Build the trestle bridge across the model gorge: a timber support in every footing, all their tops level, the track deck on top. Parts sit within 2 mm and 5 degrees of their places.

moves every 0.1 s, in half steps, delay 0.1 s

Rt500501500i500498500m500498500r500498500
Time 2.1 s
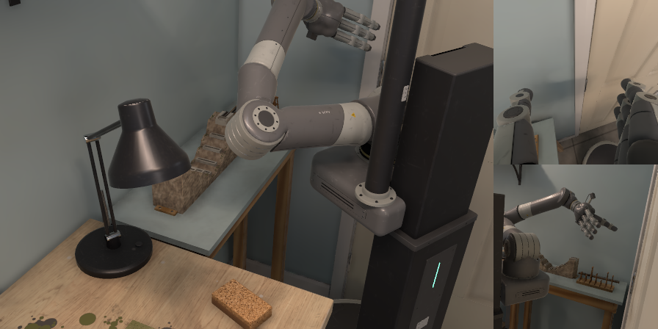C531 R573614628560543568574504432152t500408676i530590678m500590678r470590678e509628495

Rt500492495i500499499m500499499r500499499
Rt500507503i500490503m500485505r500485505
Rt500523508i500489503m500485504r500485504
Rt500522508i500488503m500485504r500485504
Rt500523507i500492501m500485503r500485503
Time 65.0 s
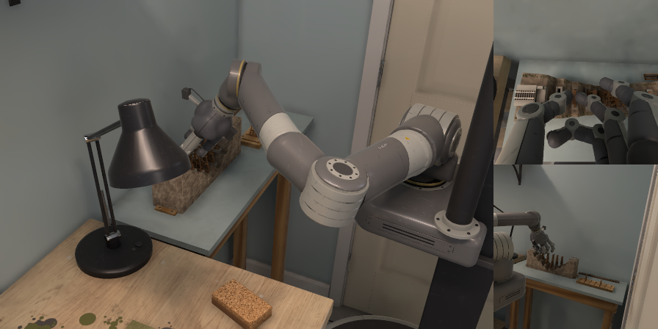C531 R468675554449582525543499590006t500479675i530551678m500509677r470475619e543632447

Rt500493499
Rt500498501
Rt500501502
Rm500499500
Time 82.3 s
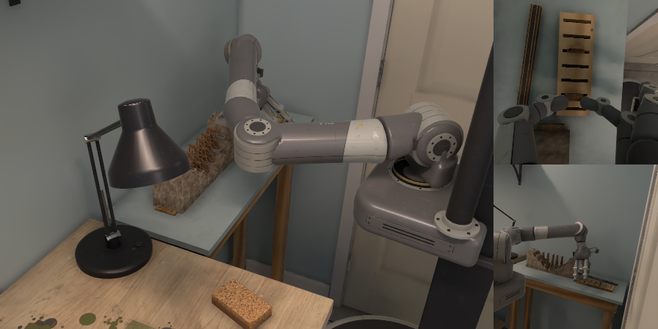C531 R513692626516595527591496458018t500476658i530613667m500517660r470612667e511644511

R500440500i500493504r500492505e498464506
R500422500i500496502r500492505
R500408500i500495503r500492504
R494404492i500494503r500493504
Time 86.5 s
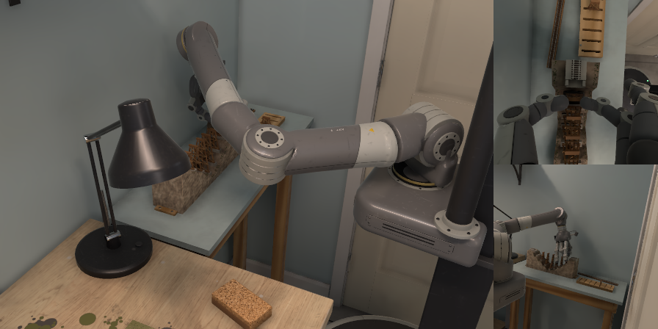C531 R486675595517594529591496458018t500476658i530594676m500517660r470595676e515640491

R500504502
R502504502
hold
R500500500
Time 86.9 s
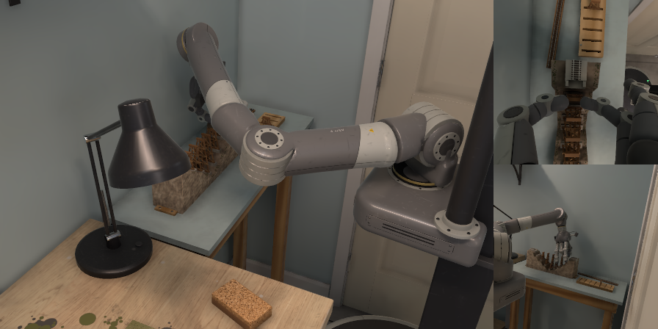C531 R486676595517594529591496458018t500476658i530594676m500517660r470595676e515640491

hold
hold
R500502500t500503499m500496498
Rt500500501m500499500
Rt500498500m500502500
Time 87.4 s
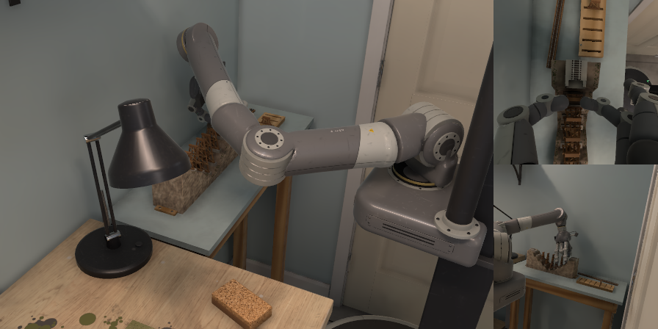C531 R486676595517594529591496458018t500476658i530594676m500518660r470595676e515640491

Rt500497500m500503500
Rt500495500m500505500
R502498500i500513493m500508500r500514492
R502486500i500522488r500517491
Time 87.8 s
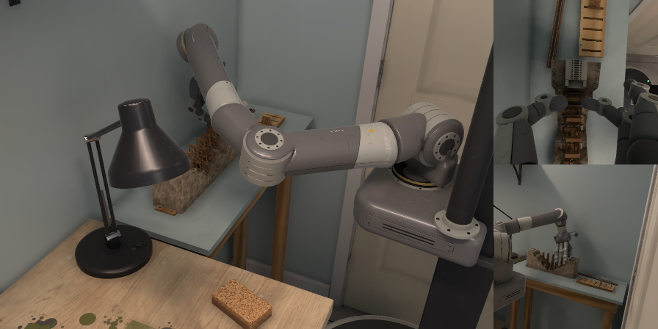C531 R486676595517594529591496458025t500473658i530594676m500521660r470595676e515640491

R502472502r500517490
R509462514i500513492r500516489
R520460529i500511492r500512491
R535470552i500509493r500509492
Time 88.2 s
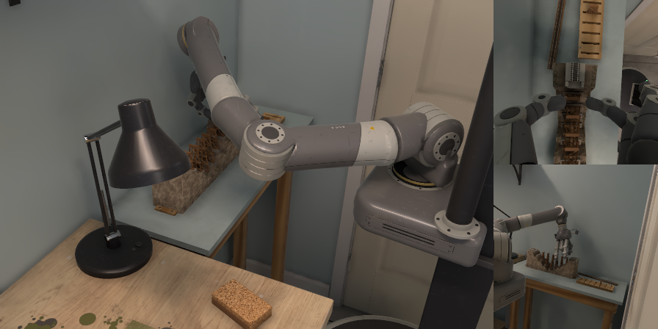C531 R487669597517594529591496458032t500471658i530617664m500527660r470618663e515634493

R550486570
R558498581i500502498r500504496e489494553
R558502585r500505496e489494561
R561504587498500500500e491492565
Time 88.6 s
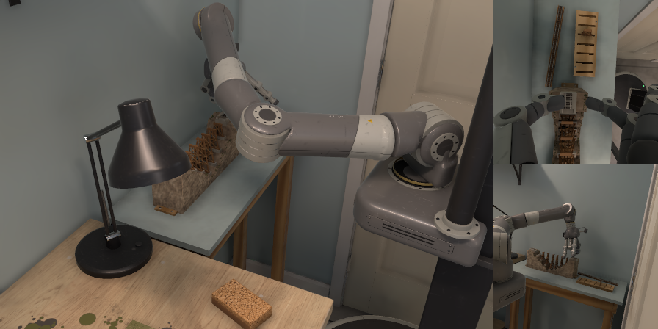C531 R498667613517594528591496458033t500471658i530624658m500527660r470620661e513631505

R563504587i500503497r500504496e493490568
R561504587500500502500e496492572
R558504585e500492570
R554516577e500502570
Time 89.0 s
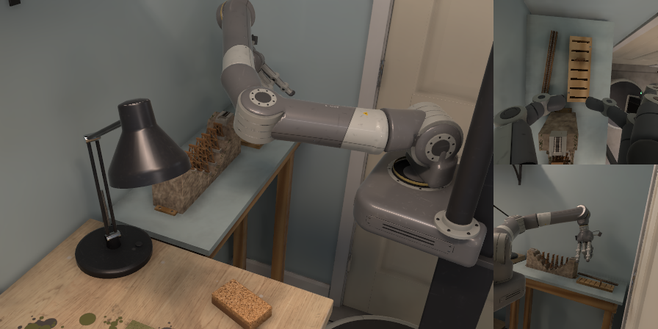C531 R512668632516595527591496458033t500471658i530622659m500527660r470624657e512628521

R548532568500502500500e501516560
R537556552e500534544
R528576539e499550526
R515578521e499552510
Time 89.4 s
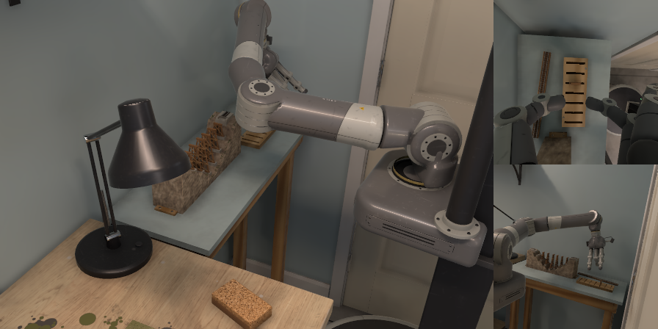C531 R522677646516595526591496458033t500471658i530622659m500527660r470625656e512634532

R507572510e498550500
R502556502e500544496
R502544500
R500530498
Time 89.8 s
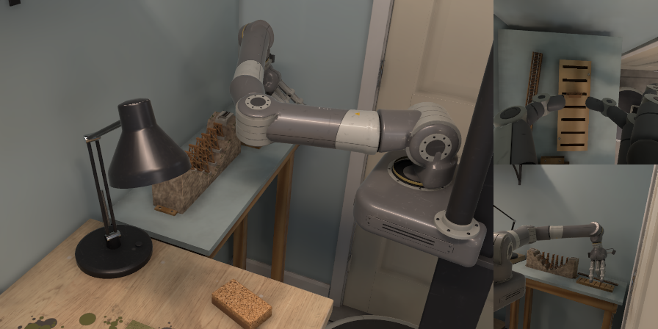C531 R523692648517595526590496458033t500471658i530622659m500527660r470625656e512644533

R500518498
R500510500
R500506500
hold
